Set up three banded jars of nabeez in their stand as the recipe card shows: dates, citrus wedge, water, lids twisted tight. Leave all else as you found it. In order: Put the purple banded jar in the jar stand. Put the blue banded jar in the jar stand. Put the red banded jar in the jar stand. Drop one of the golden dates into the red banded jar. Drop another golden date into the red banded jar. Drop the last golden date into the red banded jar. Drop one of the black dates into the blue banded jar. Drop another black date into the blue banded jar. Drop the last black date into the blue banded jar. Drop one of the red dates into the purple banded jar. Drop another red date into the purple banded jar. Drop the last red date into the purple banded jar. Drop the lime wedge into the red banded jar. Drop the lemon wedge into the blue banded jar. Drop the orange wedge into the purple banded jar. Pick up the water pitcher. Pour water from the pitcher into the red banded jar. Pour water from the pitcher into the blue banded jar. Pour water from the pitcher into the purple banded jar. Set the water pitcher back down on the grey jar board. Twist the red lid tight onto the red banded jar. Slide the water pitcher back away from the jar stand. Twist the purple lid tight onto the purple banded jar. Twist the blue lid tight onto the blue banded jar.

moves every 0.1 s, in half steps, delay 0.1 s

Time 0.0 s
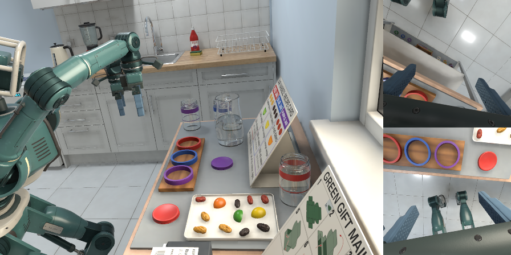C524 R447587494499600500517500402110e407545432 L412609566500600501482499598110e355567614

hold
B504501501
B516502504
B531505507
B545507510
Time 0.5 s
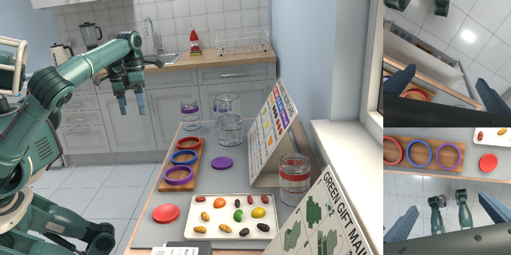C524 R450586496500600500518500402110e410545433 L414609568500600501481499598110e357567615

B554509512
B559510514
B559510514
B553509512
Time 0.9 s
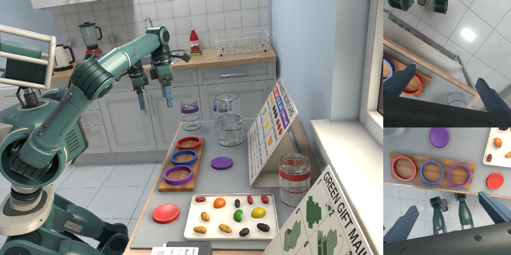C524 R472587509499600500522500402110e432545444 L434609579500600501478499598110e373567623

B543507510
B529505507
B513502504
hold
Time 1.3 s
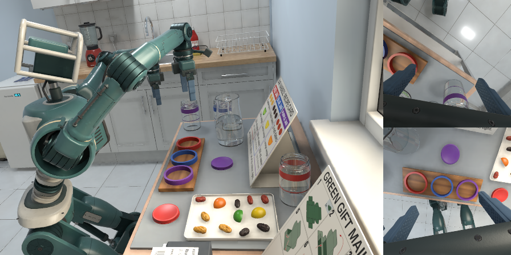C524 R488587519499600499524500403110e451545453 L447609588500600501475499597110e387567631

hold
hold
hold
hold
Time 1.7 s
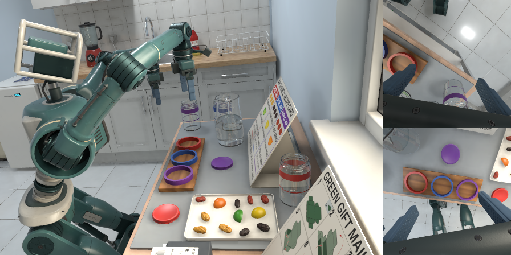C524 R487587518499600500524500403110e452545454 L446609587500600501475499597110e387567631

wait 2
R498500504502502500500
R496500508506504502500
R495502516512506503500
R491502524516508507500
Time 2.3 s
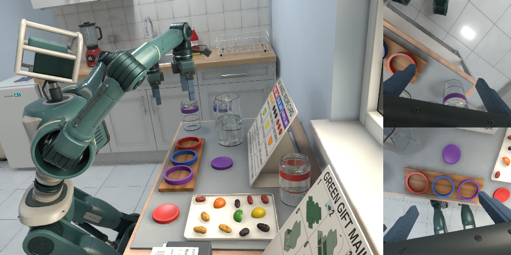C524 R487587519499600501523502403110e452545453 L446609587500600501475499597110e387567631

R487500531522512509500e502500490
R486496539527516511500e499498486
R482490545531520515500e501502484
R480486551535524518500e503506482
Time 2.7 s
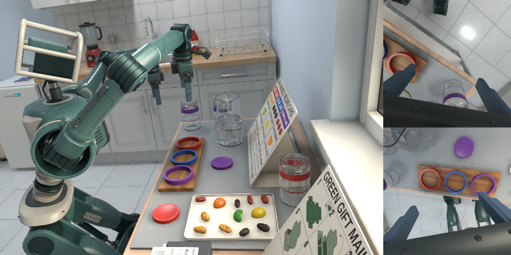C524 R484587525494598517514517403110e452546451 L447609587500600501475499597110e387567632

R479480555539528522500e503508476
R477468559543532528500e505508474
R477456561548536534500e505508472
R481444559548538540500e505508470
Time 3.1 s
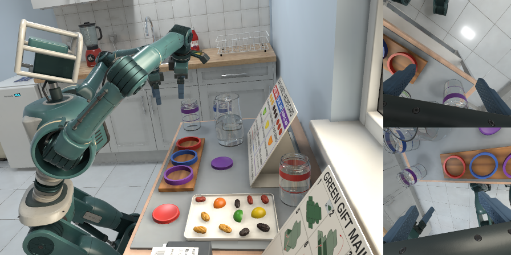C524 R480583537486588545490544411110e453547447 L446609587500600501475499597110e387567632

R487432557550542548500e505510470
R492422550551546556500e504512468
R504412540551548562500e502514464
R515404529551548570500e502514464
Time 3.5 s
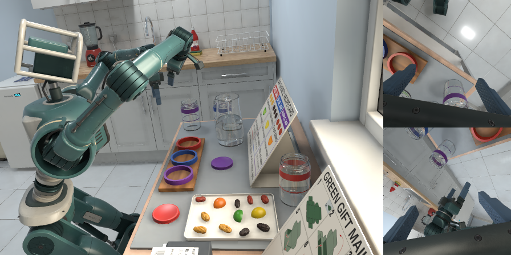C524 R477569549480560578448561440110e454549441 L447609587500600501475499597110e387567632

R529400517552550578500e502514462
R546400502550550584500e502516460
R561406485550550590500e502518460
R575418468551548596500e500520460
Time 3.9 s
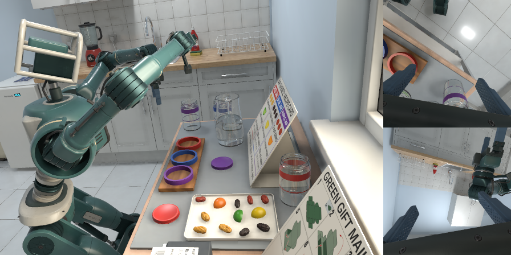C524 R483548553492518598407533486110e454552433 L447609587500600501475499597110e387567632

R586434452551548600500e498520460
R593452437551546602500e496520460
R594472425553546602500e494520460
R594498415551546604500e494520462
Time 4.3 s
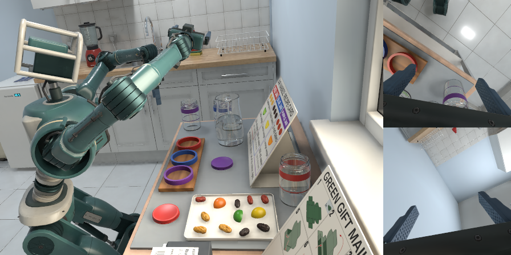C524 R500534544526487596410461520110e453555425 L447609587500600501475499597110e387567632

R588522408549544604500e494520462
R577548402549544602500e492518462
R563570401547546600500e490518464
R545586400543546598500
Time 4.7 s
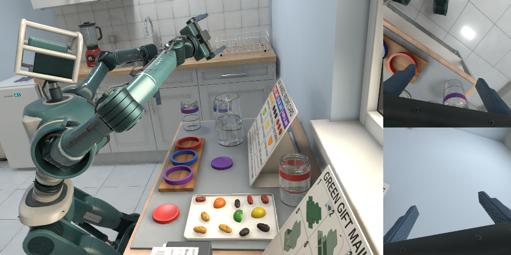C524 R518538525565490575469406514110e452559417 L447609587500600501475499597110e387566632

R527596401541548594500
R511602401538550590500
R499606400534552588500
R489608396532554585500e493526472
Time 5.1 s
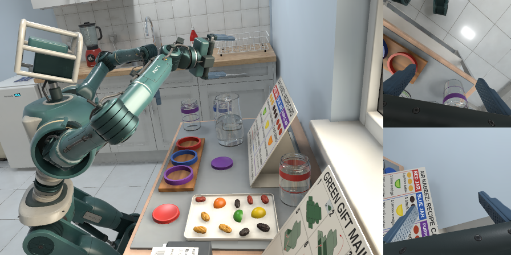C524 R524557504583524550537409482110e449563410 L446609587500600501475499597110e387567632

R481608393530556581500e495532472
R475608391528560579500e493532472
R465604390522560575500e491530472
R457600394517560569500e489530473
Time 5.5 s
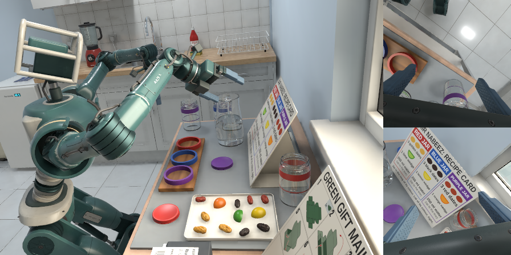C524 R520580482573563528565450443110e447569403 L447609587500600501475499597110e387567632

R449592400513558565500e487530473
R443580409507554560500e487528477
R440568417505550554500e487526479
R440556427502544548500e487522481
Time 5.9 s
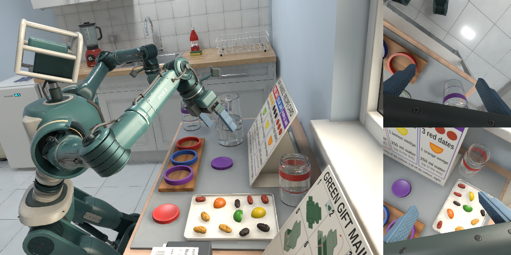C524 R509599461544589511550486415110e444576397 L447609587500600501475499597110e387567632

R443544437500538544500e489518485
R449534448498532538500e491514488
R456526458495526530500e494516490
R462518466495522524500e494510492
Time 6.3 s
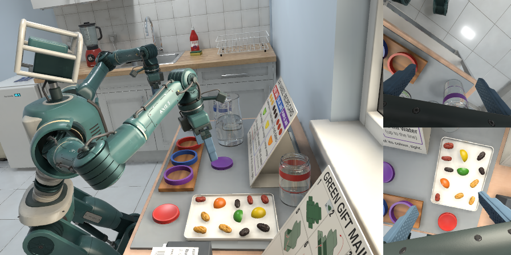C524 R497609447515599503526499403110e441580393 L447609587500600501475499597110e387567632

R471512475497516518500e494510492
R479508483499510512500e494504494
R490506491498506508500e498502498
hold
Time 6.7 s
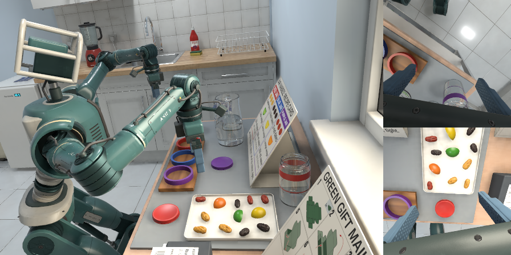C524 R490612442501600500514500401110e440582391 L447609587500600501475499597110e387567632

R500500500
hold
hold
L510504507
L523508517500498500500
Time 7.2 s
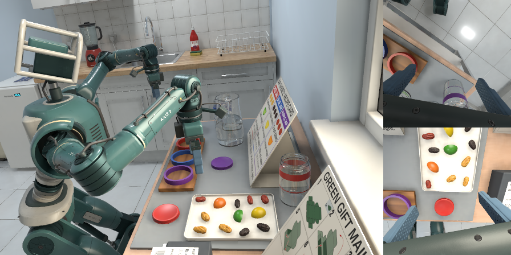C524 R490612441500600500513500401110e440582391 L447609588500600501475499597110e387567631

L542514534500494500500
L558518545500492500500
L571520555500492500500
L577522558502492500500e539502486
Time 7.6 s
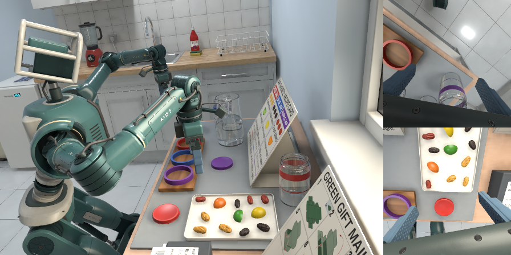C524 R490612441500600500513500401110e440582391 L456612595500600500471500596110e390568631

L579524562502490500500e543502482
L579524560500490498500e547506480
L571522555500492498500
L558516545502494498500
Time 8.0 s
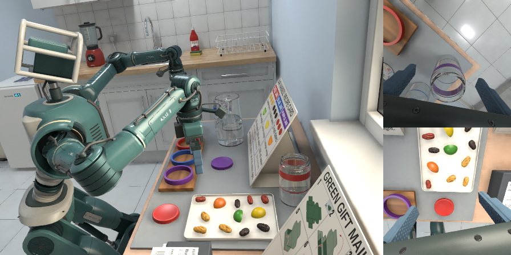C524 R490612441500600500513500401110e440582391 L473617607499600500465500594110e399569627

L538510530502496500500
L523506515
L510502505500498498500
hold
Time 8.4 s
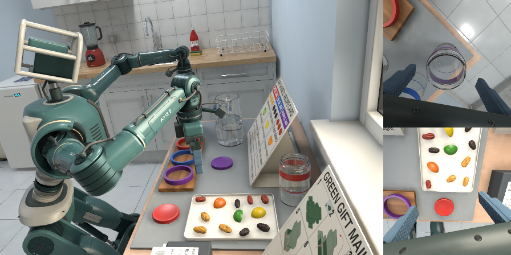C524 R490612441500600500513500401110e440582392 L480619613499600500463499593110e406571624

hold
hold
L500518500
L500538500
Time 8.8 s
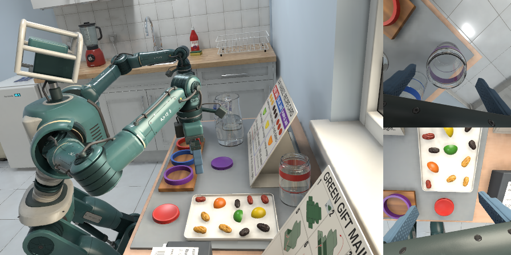C524 R490612441500600500513500401110e440582392 L480620613500600500462500592110e406572624

L500562500
L500574500
L498568500
L500550500
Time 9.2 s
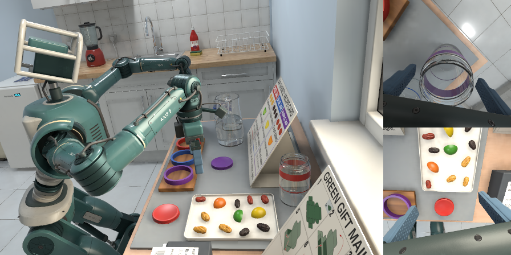C524 R490612441500600500513500401110e440582392 L480632613500600500462500592110e406576626

L500526500
hold
L500500500
L500500500500500500466
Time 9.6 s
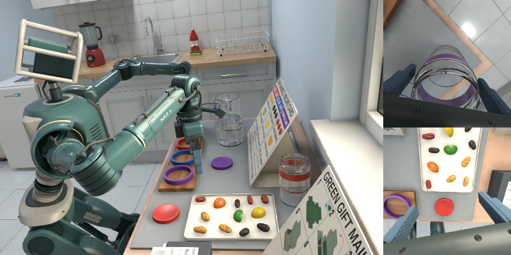C524 R490612441500600500513500401110e440582392 L480637613500600500462500592110e406579627

hold
hold
hold
hold
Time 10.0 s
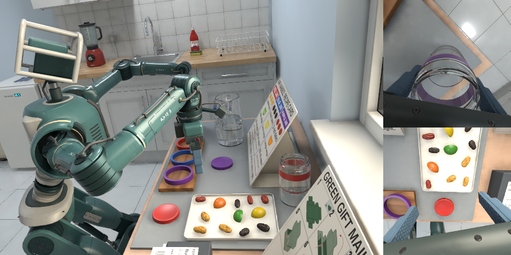C524 R490612441500600500513500401110e440582392 L480637613500600500462500592088e406579627

hold
hold
hold
L500480498e500484496
L500462492
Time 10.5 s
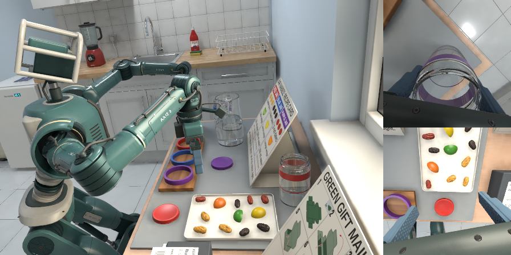C524 R490612441500600500513500401110e440582392 L480637613500600500462500592088e406579627

L499448472
L495452448
L494462420
L491478402
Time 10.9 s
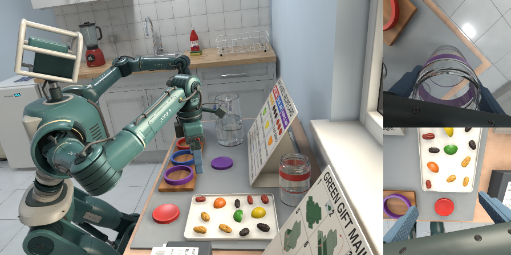C524 R490612441500600500513500401110e440582391 L480628605500600501462500592088e406574625

L491486392
L491488392e527478471
L491486390e528474465
L491486390e532476460
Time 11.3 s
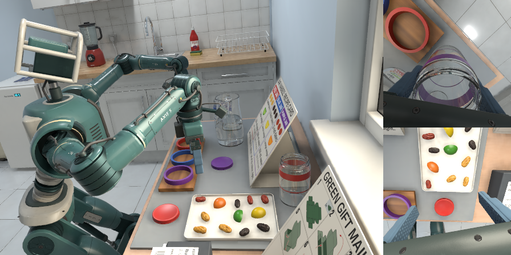C524 R490612441500600500513500401110e440582391 L477625583500600501462499592088e411570620

L491488390e534480456
L491488392e536480452
L489488392e535480448
L491486392e535480442
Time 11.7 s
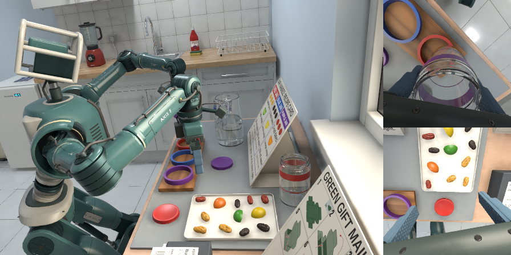C524 R490612441500600500513500401110e440582392 L475623560500600501462499592088e418565611

L491490392e535484438
L491494392e535486434
L491498392e535488428
L491502392e532492424
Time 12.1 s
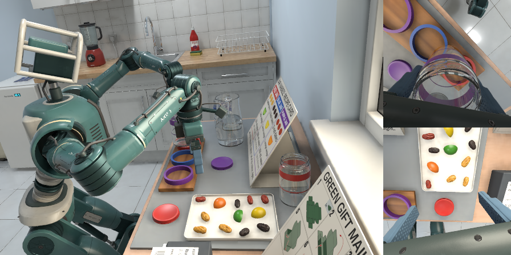C524 R490612441500600500513500401110e440582392 L473622538500600501462499592088e426562598

L491504390e530496420
L489508392e528502419
L489512394e524504417
L491514394e520506413
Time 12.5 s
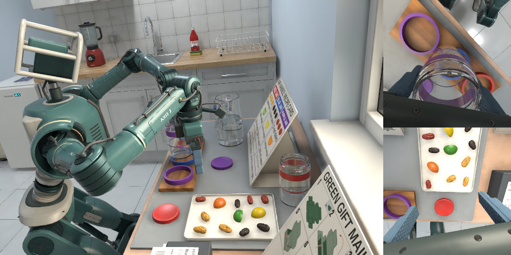C524 R490612441500600500513500401110e440582392 L471623515500600501462499592088e432561581

L493512404
L492510418
L495506446
L496502468
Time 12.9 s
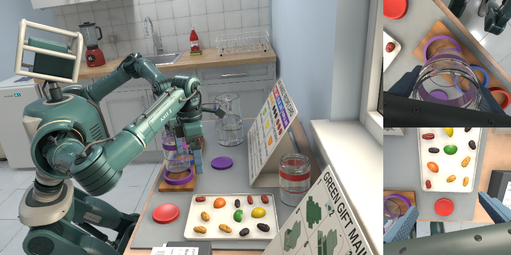C524 R490612441500600500513500401110e440582391 L469626496500600501462499592088e435563564

hold
L500498496
hold
hold
hold
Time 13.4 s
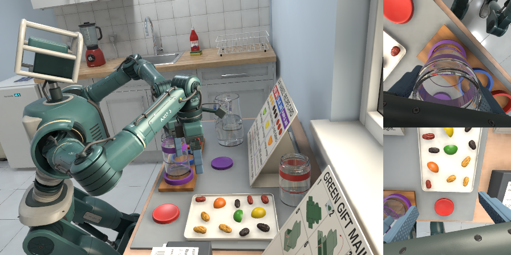C524 R490612441500600500513500401110e440582392 L469627493500600501462499592088e436564560

L500502500
L500506500
L498510500
L498510500
L500510500
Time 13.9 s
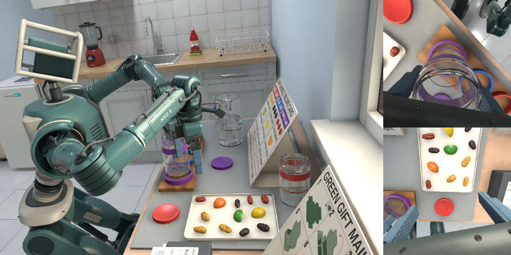C524 R490612441500600500513500401110e440582391 L469628493500600501462499592088e436564560

L500508502
L500510500
L500510500
L500510500
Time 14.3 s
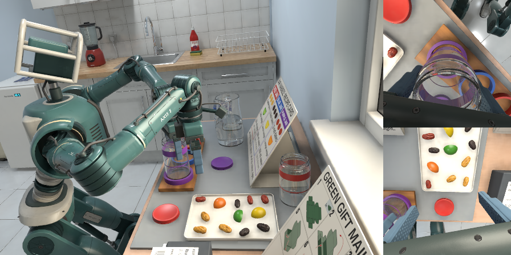C524 R490612441500600500513500401110e440582391 L469630493500600501462499592088e437565560

L500510500
L500510500
L498508500
L500504500
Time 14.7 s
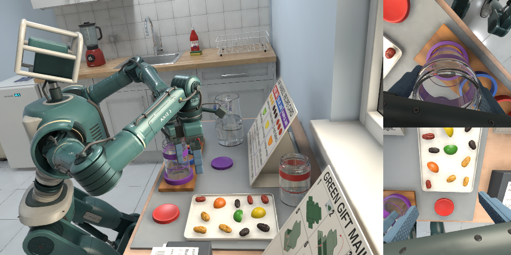C524 R490612441500600500513500401110e440582391 L469633493500600501462499592088e437566560

hold
L500498500
hold
hold
hold
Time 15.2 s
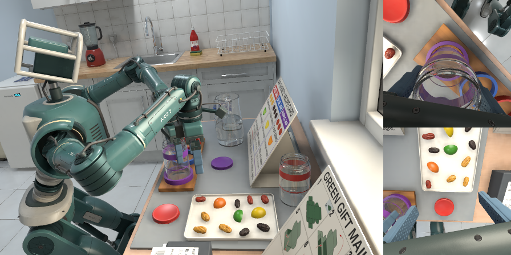C524 R490612441500600500513500401110e440582391 L469633493500600501462499592088e437567560

hold
hold
L498500500500500500516
hold
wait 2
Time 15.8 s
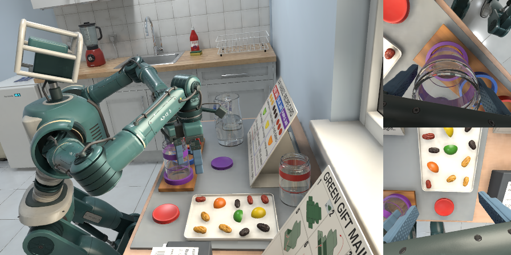C524 R490612441500600500513500401110e440582391 L469633493500600501462499592104e437567560

L500498500
L500484500498494500500
L500462500496484500500
L500434500494468500500
L502414502492456500500
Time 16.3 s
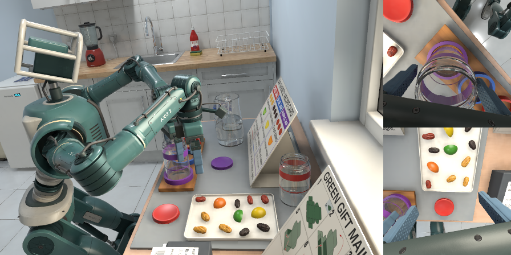C524 R490612441500600500513500401110e440582391 L469629493500600500457501590104e436565561

L507420520490450498500
L514440545490450498500
L522466573488450501500
L527486593488448501500e476484587
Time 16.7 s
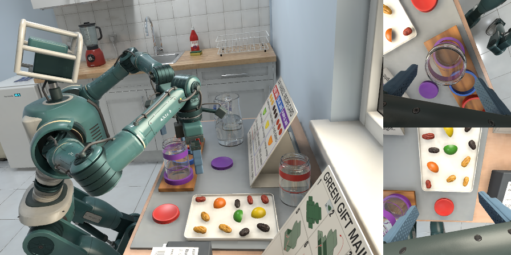C524 R490612441500600500513500401110e440582391 L470614498502600493429506571104e432557568

L529498605490448500500e472488589
L529500609490448500500e470494588
L531500609490448500500
L531500609490448498500
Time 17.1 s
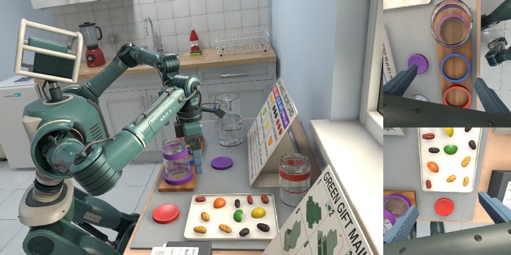C524 R490612441500600500513500401110e440582391 L476612518506599486408511538104e427555586

L531500607490448498500
L531500609490446498500
L531500609490448500500e463506556
L531500609490448500500e464506550
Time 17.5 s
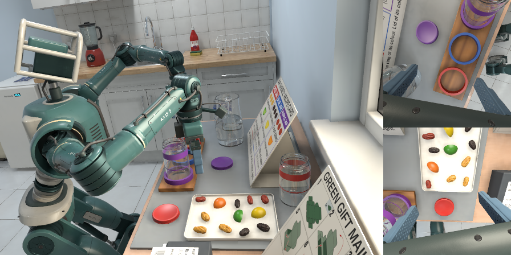C524 R490612441500600500513500401110e440582391 L483612541513597482401514500104e420557602

L535500606490448500500e468510544
L537502608490446498500e474512537
L543504606490446498500
L551506602490446498500
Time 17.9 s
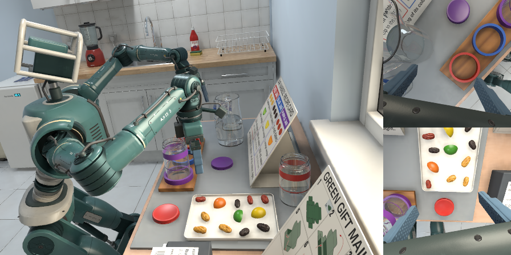C524 R490612441500600500513500401110e440582391 L490612564521596481409512461104e413559611

L561510595490446500500
L569514591488446501500
L574516584490446498500
L580518580490446498500
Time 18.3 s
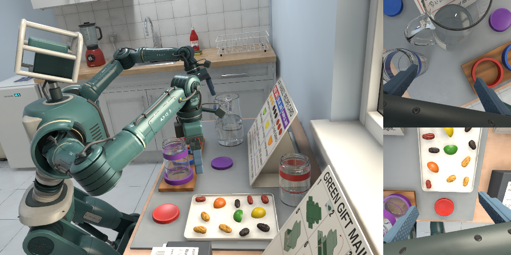C524 R490612441500600500513500401110e440582391 L503613584528594482431507428104e415563613

L580518570492450498500
L571518559492456498500
L552512539494470498500
L533506524496482498500
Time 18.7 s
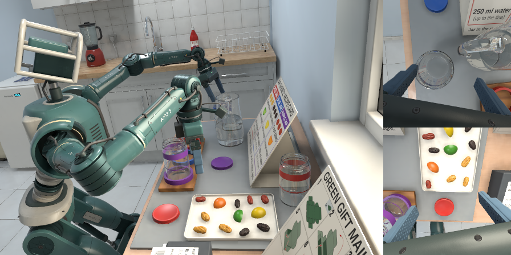C524 R490612441500600500513500401110e440582391 L518617599534593487461501408104e425571607

L516502509500492500500
hold
hold
hold
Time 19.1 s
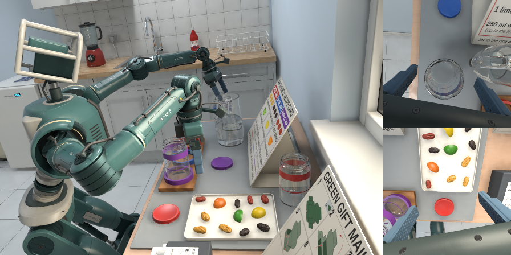C524 R490612441500600500513500401110e440582391 L523618602535593488469500405104e429574602

L500518500500500498500
L500538500
L500562500
L500574500e501522512
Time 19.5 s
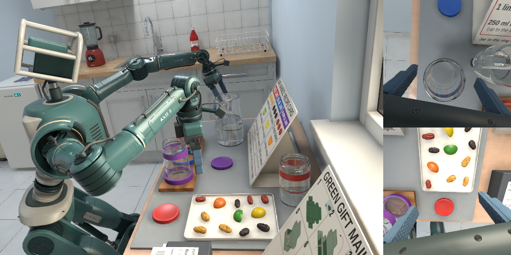C524 R490612441500600500513500401110e440582391 L523622602536593488469500405104e428575604

L500568500
L500550500
L500526500
hold
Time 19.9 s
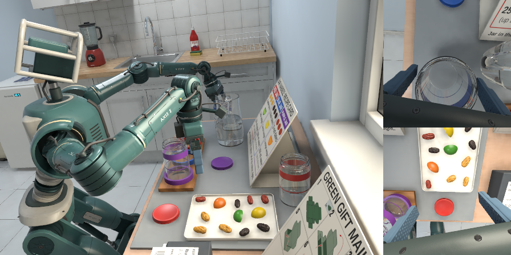C524 R490612441500600500513500401110e440582391 L523635602536593488469500405104e428580606

hold
L500500500500500500472
hold
hold
